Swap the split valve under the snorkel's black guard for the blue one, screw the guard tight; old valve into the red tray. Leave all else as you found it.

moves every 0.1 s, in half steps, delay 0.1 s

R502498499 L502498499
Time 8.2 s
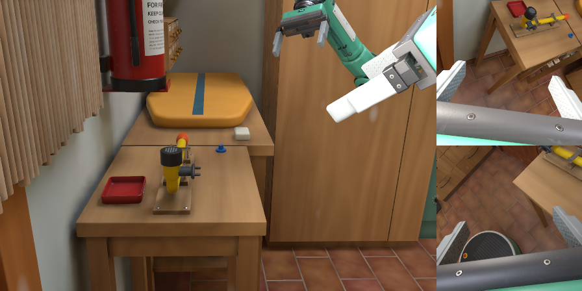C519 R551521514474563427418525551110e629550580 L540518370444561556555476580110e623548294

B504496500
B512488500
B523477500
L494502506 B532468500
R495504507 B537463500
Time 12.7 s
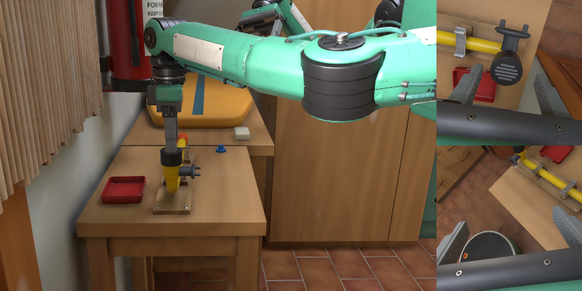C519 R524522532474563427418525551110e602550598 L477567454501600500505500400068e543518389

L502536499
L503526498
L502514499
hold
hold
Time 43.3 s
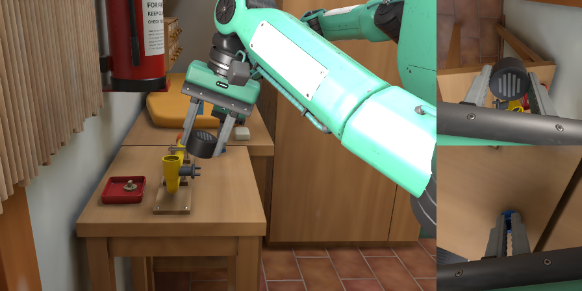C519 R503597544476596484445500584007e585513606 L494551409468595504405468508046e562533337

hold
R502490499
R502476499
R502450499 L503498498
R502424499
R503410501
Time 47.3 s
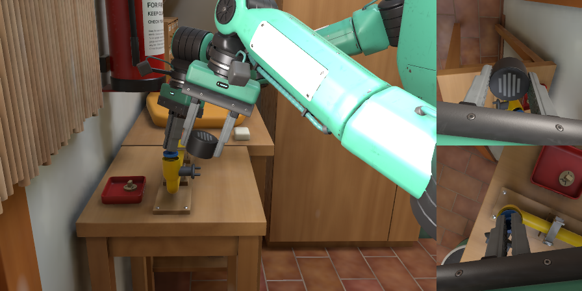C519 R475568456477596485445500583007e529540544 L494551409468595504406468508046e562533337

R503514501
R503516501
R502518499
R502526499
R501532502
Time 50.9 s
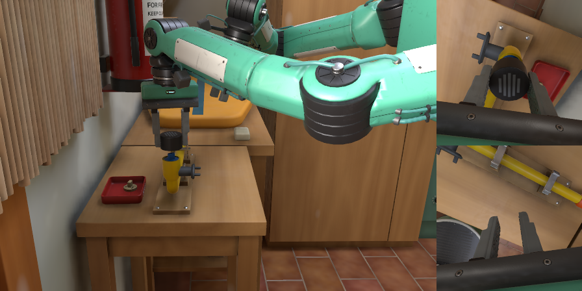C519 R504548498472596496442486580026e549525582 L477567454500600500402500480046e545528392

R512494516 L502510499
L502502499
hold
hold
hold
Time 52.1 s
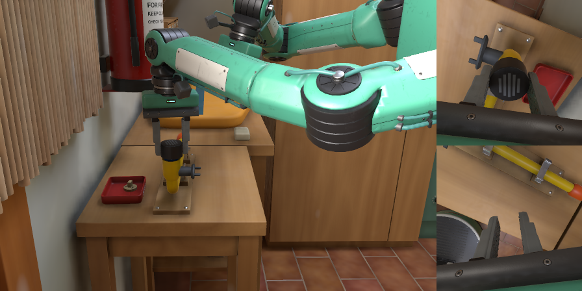C519 R506547501472596497442485580026e551524584 L477570454500600500402500480046e545528391

L502502499
L502506499
L503510501
L503512501
L503508498
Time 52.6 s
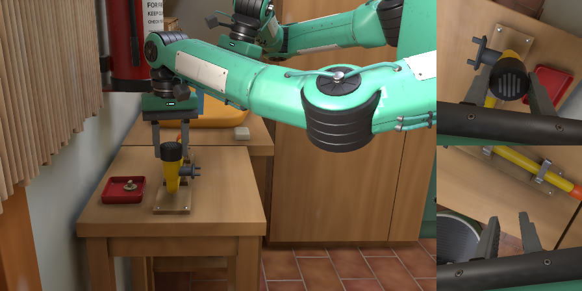C519 R506547501472596497442485580026e551524584 L476572454500600500402500480046e545529392

hold
hold
L503500498500530500500
L503500498500562500500
L503500498500584500500
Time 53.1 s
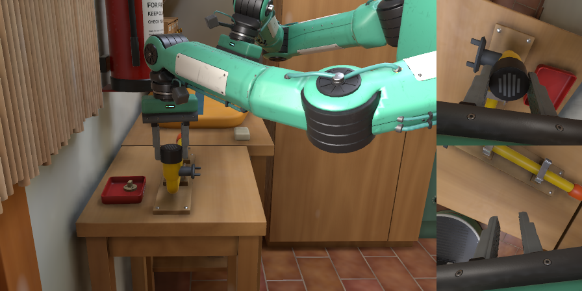C519 R506547501472596497442485580026e551524584 L477572454500600500400500495046e545528391

L503500498500596500500
L503500498500602500500
L503500498500602500500e500494500
L503500498500602500500
L503500498500602500500
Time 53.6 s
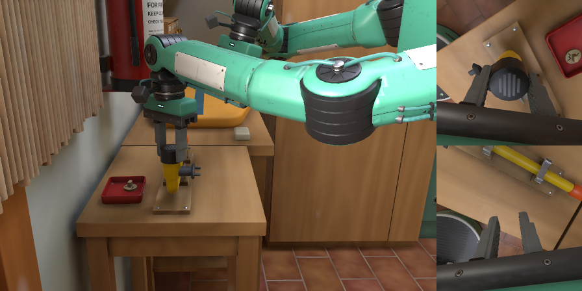C519 R506547501472596497442485580026e551525584 L476572454500600500435500576046e544525390

L503500498500602500500
L503500498500602500500
L503500498500602500500
L503500498500602500500
L503500498500602500500
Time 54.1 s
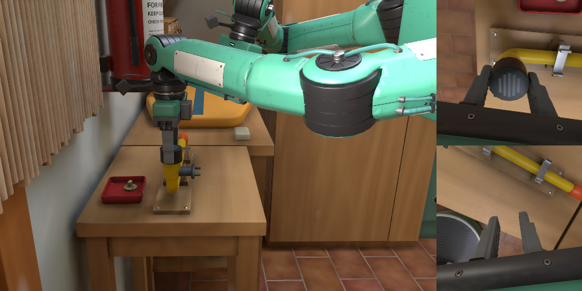C519 R506547501472596497442485580026e551525584 L476572454500600500526500597046e543522389

L503500498500602500500e500498504
L503500498500602500500
L503500498500602500500
L503500498500604500500
L503500498500604500500
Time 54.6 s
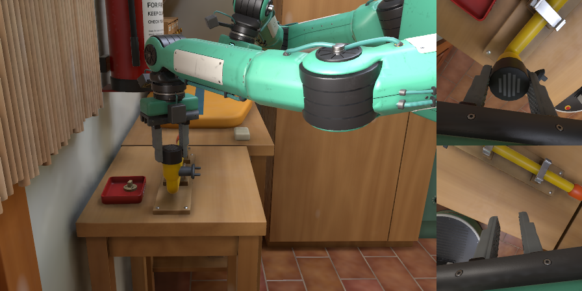C519 R506547501472596497442485580026e551525584 L476572454500600500594500534046e543520388

L503500498500602500500
L503500498500602500500
L503500498500602500500
L503500498500602500500
L503500498500602500500
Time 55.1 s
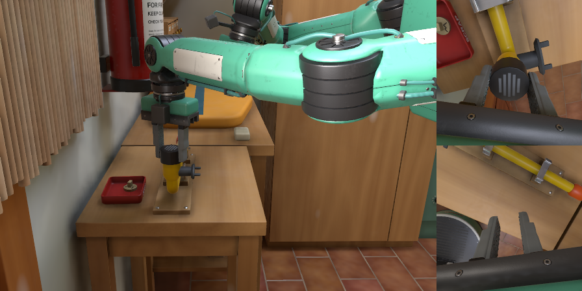C519 R506547501472596497442485580026e551525584 L476572454500600500581500441046e543517388

L503500498500602500500e501502506
L503500498500602500500
L503500498500600500500
L503500498500590500500
L503500498500574500500
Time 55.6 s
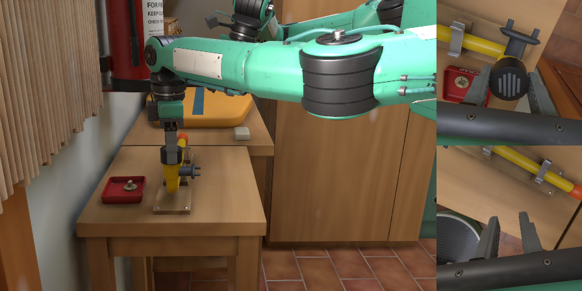C519 R506547501472596497442485580026e551524584 L476573454500600500500500400046e542516388

L503500498500542500500
L503500498500514500500
hold
hold
L503500498500500500517
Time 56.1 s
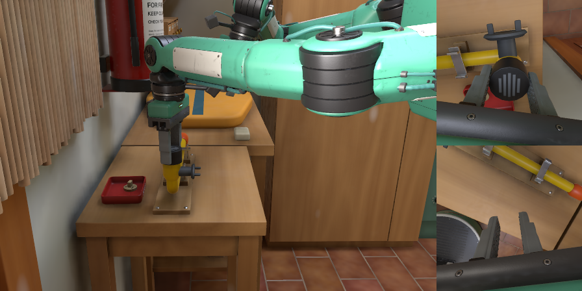C519 R506547501472596497442485580026e551524584 L476573454500600500473500404046e542516388

hold
hold
hold
L502496499500484500500
L502496499500458500500
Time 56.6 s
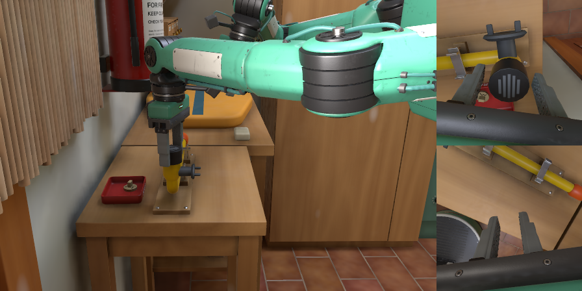C519 R506547501472596497442485580026e551524584 L477573454500600500477500403063e542516388

L503496498500430500500
L503498498500408500500
L503498498500396500500
L503498498500392500500e502516508
L503498498501390502500
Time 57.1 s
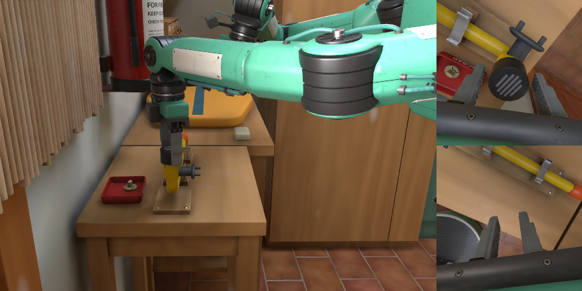C519 R506547501472596497442485580026e551524584 L477573454501600500558499419063e543518388

L502498499501390502500
L502496499500392500500
L503498498500392500500
L503498498500392500500
L503498498500392500500
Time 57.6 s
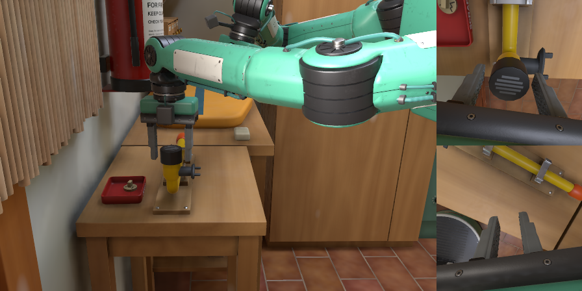C519 R506547501472596497442485580026e551524584 L477573454500600500600500508063e543520388

L503498498500390500500
L502498499500390500500
L502498499500392500500e502514512
L504498500500392500500
L504498500500390500500
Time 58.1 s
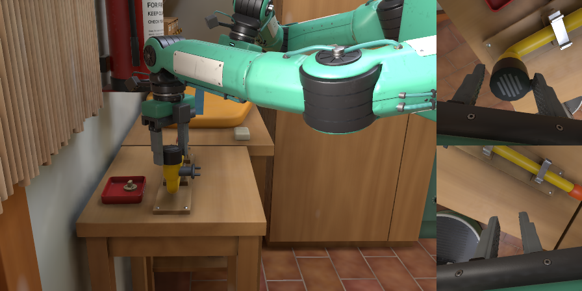C519 R506547501472596497442485580026e551524584 L477573454500600500544500590063e543523389

L503498498500390500500
L502498499500402500500
L502498499500420500500
L503498498498446501500
L503498498498476501500
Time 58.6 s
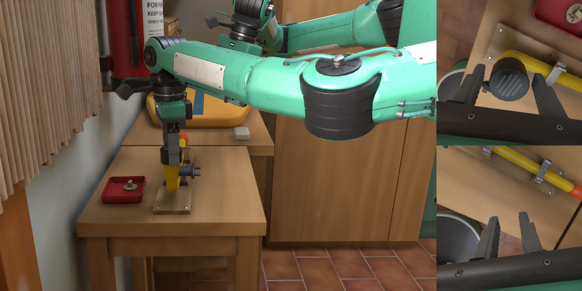C519 R506547501472596497442485580026e551524584 L477573454500600500465500594063e544524390

L503496498500494500500
hold
hold
L502498499500500500460
L502498499500500500460
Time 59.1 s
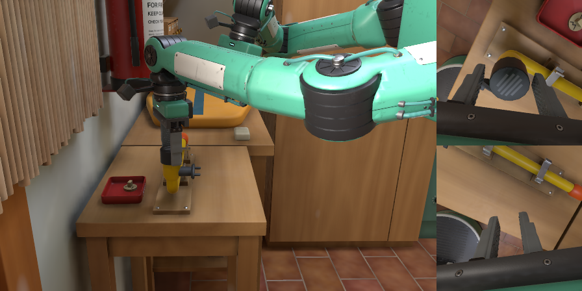C519 R506547501472596497442485580026e551524584 L477573454500600500462500593061e544524390

L503498498501500502460
L503498498501500502490
L503498498500518500490
L503498498500548500490
L503498498500576500500
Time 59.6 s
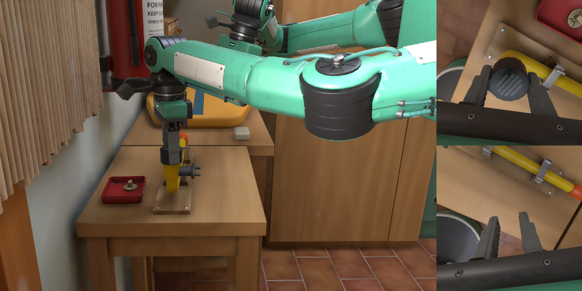C519 R506547501472596497442485580026e551524584 L476573454500600500478500598046e544524389

L503498498500594500500e500496504
L503498498500604500500
L503498498500608500500
L503498498500608500500
L503498498500608500500
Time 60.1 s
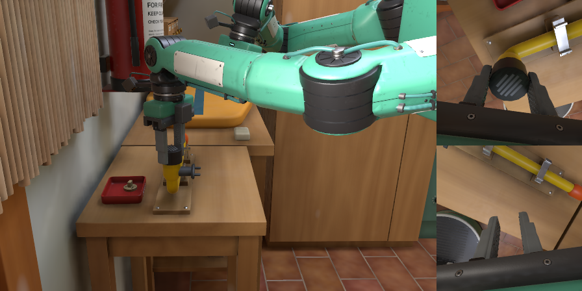C519 R506547501472596497442485580026e551524584 L476573454500600500568500574046e543521389

L503498498500608500500
L503498498500606500500
L503498498500606500500
L503498498500608500500e500498504
L503498498500608500500
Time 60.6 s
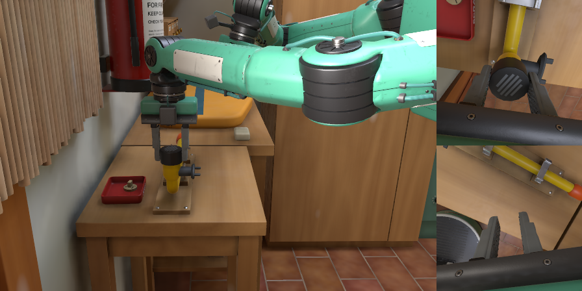C519 R506547501472596497442485580026e551524584 L476573454500600500598500481046e543519388

L503498498500608500500
L503498498500608500500
L503498498500608500500
L503498498500608500500
L503498498500606500500
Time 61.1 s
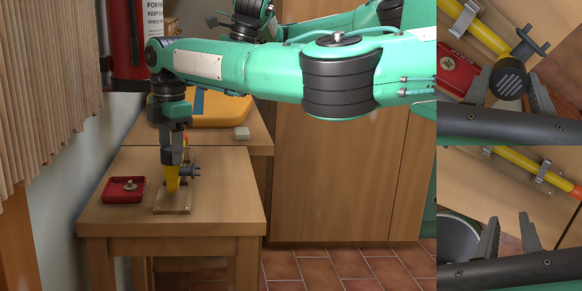C519 R506547501472596497442485580026e551525584 L476573454500600500535500406046e542517388

L503498498500600500500
L503498498500588500500
L503498498500562500500
L503498498500528500500
hold
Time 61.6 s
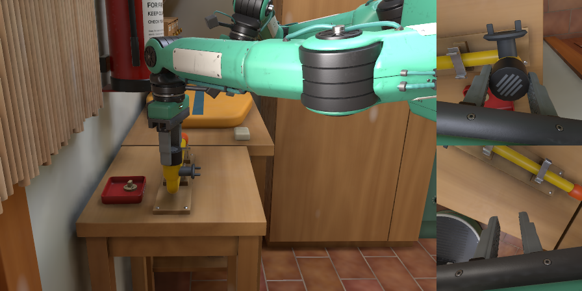C519 R506547501472596497442485580026e551525584 L476573454500600500470500405046e542515388

hold
L503498498500500500516
hold
hold
hold
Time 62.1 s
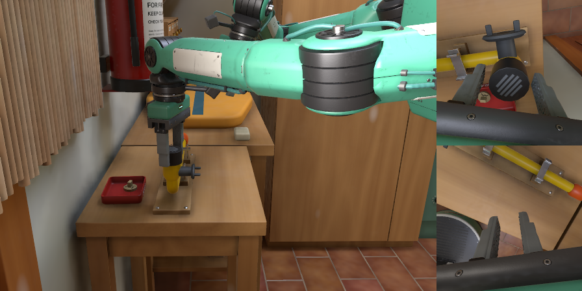C519 R506547501472596497442485580026e551525584 L477573454500600500470500405062e542515388

L501498497500494500500
L502498499500472500500e502508508
L503498498500446500500
L503498498500420500500
L503498498500402500500
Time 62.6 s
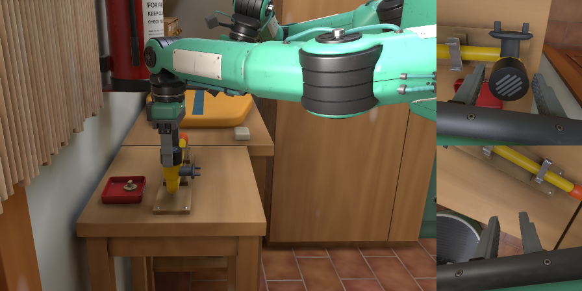C519 R506547501472596497442485580026e551525584 L476573454500600500508500400062e542517388

L503498498500394500500
L502498499500392500500
L502498499500392500500e504512507
L503498498500392500500
L503498498501392502500
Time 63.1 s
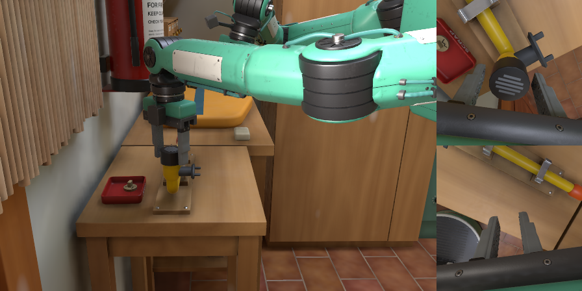C519 R506547501472596497442485580026e551525584 L476573454501600500589499454062e543519388

L503496498501392502500
L502496499500392500500
L502498499500392500500
L504500500500394500500e503516510
L503498498500394500500
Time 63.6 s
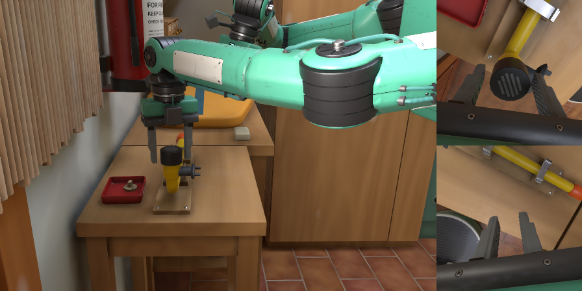C519 R506547501472596497442485580026e551524584 L476573454500600500586500551062e543521388

L503498498500392500500
L503498498500392500500
L503498501500392500500
L502498499500394500500
L503498498500410500500
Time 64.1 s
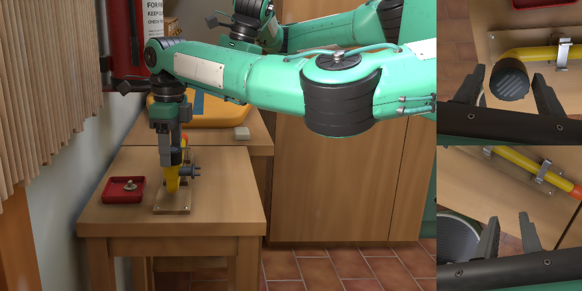C519 R506547501472596497442485580026e551524584 L476573454500600500502500600062e544523389

L503496498500432500500
L503496498500462500500
hold
hold
L502498499500500500460
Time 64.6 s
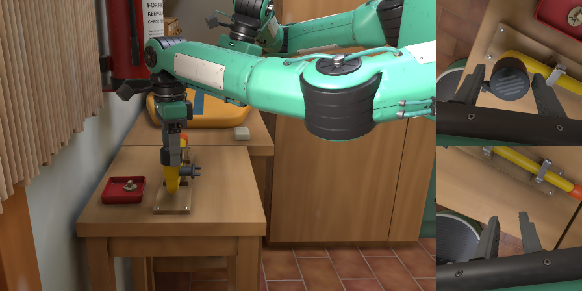C519 R506547501472596497442485580026e551524584 L477573454500600500470500595062e544524389

L502498499500500500460
L502496499500500500460
L503496498501500502490
L503496498501506502490
L503496498500532500490
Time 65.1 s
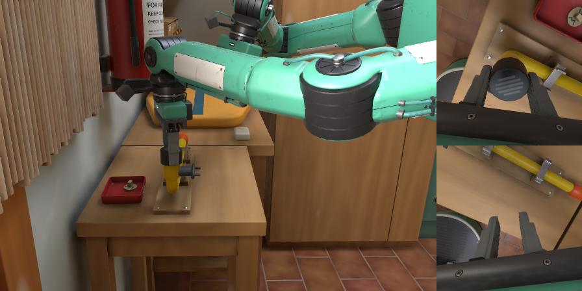C519 R505547501473596497442485580026e551524584 L476573454500600500471500596046e544524389

L503496498500562500500e501500506
L503498498500588500500
L503498498500602500500
L503498498501608502500
L503498498501610502500
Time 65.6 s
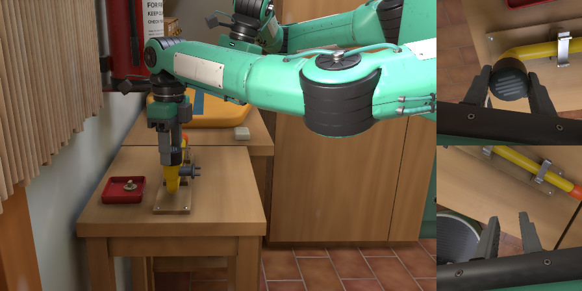C519 R506547501472596497442485580026e551525584 L476573454500600500550500587046e543522389

L503498498500610500500
L503498498500608500500
L503498498501608502500
L503498498500610500500
L503498498500610500500
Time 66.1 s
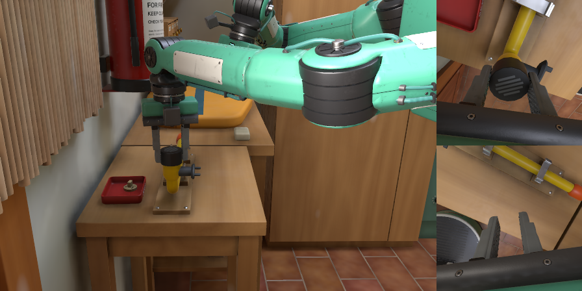C519 R506547501472596497442485580026e551525584 L476573454500600500600500502046e543519388

L503498498500608500500e501502506
L503498498500608500500
L503498498500610500500
L503498498500610500500
L503498498502608499500
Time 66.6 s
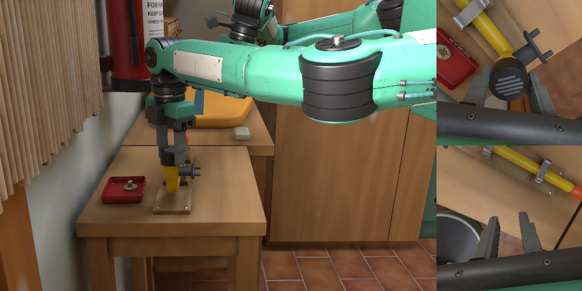C519 R506547501472596497442485580026e551525584 L476574454500600500553500415046e543518388

L503498498500608500500
L503498498500606500500
L503498498500584500500
L503498498500556500500
L501498497500530500500
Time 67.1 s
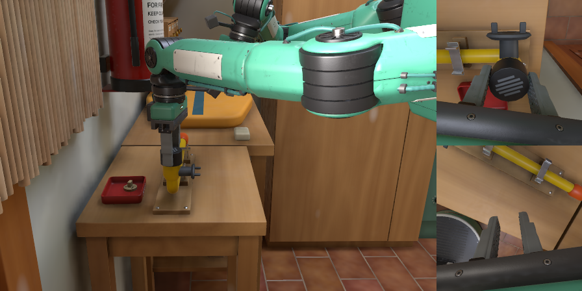C519 R506547501472596497442485580026e551525584 L477574454500600500476500403046e542516388

L501498497500514500500
hold
hold
L503498498500504500520
hold
hold
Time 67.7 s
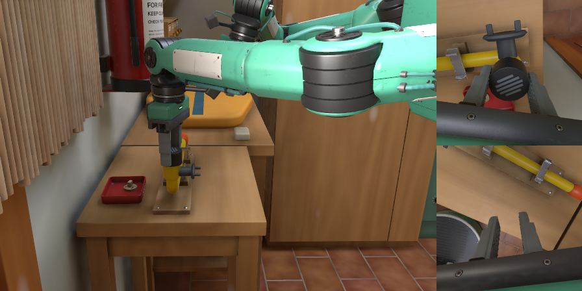C519 R506547501472596497442485580026e551525584 L476574454500600500472500404062e542516388

hold
L503488498
L502474499
L504454495501500502500
L507434489502496503500
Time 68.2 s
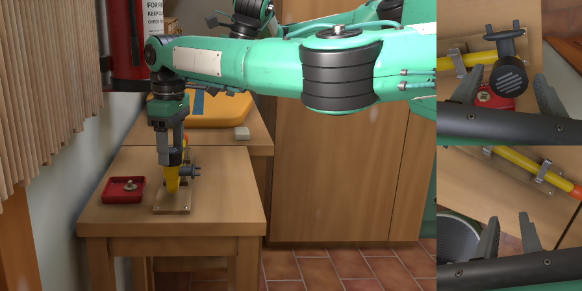C519 R506547501472596497442485580026e551525584 L476570454500600500470500405066e542513387

L516432463502482508500
L530444430504466516500e512494395
L543460405509454520500e523506363
L547466396513450523500
L546468398513450523500
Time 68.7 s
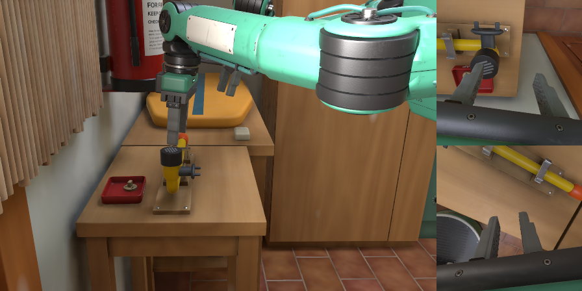C519 R506547501473596497442485580026e551525584 L483556438486599503497503400066e547510357

L544468406515452522500
L536474425514462517500
L525484447510474510500
L516492471506486506500
L507496489503494501500
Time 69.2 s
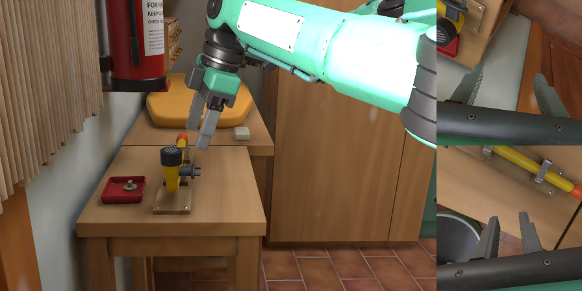C519 R506547501472596497442485580026e551525584 L492549418468595506530516406066e557511336

L502498496
hold
hold
hold
hold
